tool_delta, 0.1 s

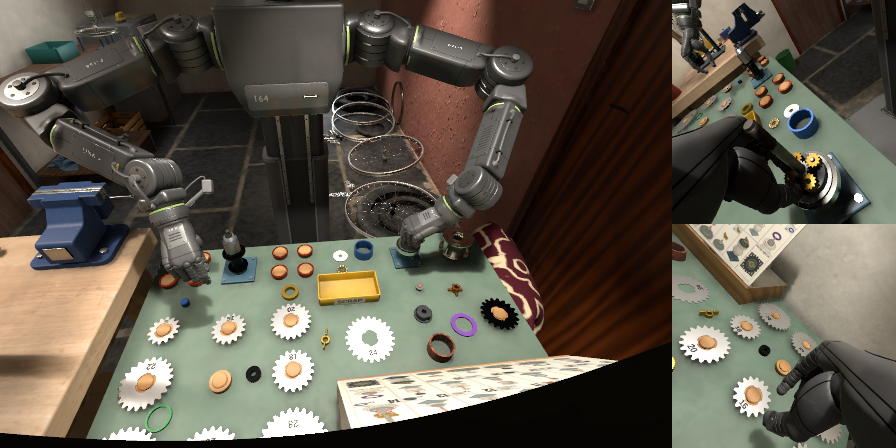R -256 472 387, 12 99 4, 37 -1 -93, 10, tips 13 23 105, 13 55 105, 5 37 62, -9 34 55, -18 33 50. L 182 529 532, -1 99 12, 99 0 12, 5, tips 12 -27 105, 13 -52 105, 5 -37 53, -8 -35 48, -18 -35 43. Base. Camera 1404, 0 66 75, 100 0 0

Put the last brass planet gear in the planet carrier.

R500500500500500500501t500500500i500500500m500500499r500500499l501500499 L500500500500500500506t500504500i499495500m500501504r500501503l500501501 B500500500
